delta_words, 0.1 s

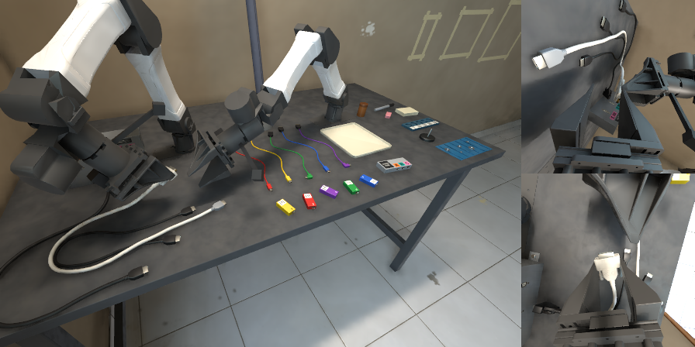R -204 341 429, 41 87 26, 73 -15 -66, 38. L -134 358 430, -80 43 -41, -37 -90 -23, 45. Camera 437, 2 62 78, 100 -3 0

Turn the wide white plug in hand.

R right 0 close 10 L left 1 near 1 tipaway 0
